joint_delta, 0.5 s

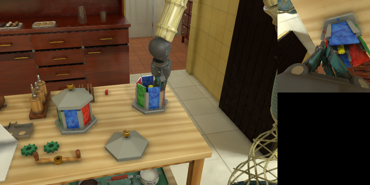R joints 139 4 14 119 -51 -46 160, 602 -222 128, -12 -41 -91, 96 -28 0, 3. Torso joints 606. Camera 682 757 641, 3 -87 -50, -100 -3 0

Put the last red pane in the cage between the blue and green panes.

R501501500500500499500518
